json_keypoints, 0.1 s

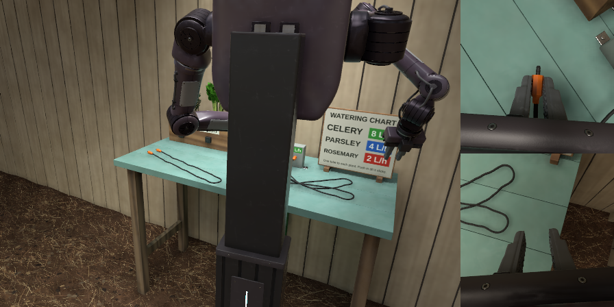R 385 -358 1019, 52 9 -85, 18 -98 0, 28. L 530 169 922, 39 34 -86, 67 -74 1, 13. Base. Camera -768 -129 1394, 90 27 -35, 30 -95 3
{"right": {"points": [323.1, -369.2, 1121.5, 380.9, -334.1, 1019.5, 389.6, -381.6, 1019.5]}, "left": {"points": [483.4, 128.9, 1025.4, 540.9, 156.8, 922.4, 518.6, 181.5, 922.1]}, "base": [0.0, 0.0, 0.000]}

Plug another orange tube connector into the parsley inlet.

{"right": {"points": [323.2, -369.1, 1121.5, 380.9, -334.1, 1019.4, 389.6, -381.6, 1019.5]}, "left": {"points": [492.7, 156.1, 1025.7, 551.0, 180.4, 923.1, 539.8, 197.5, 922.9]}, "base": [0.0, 0.2, 0.000]}
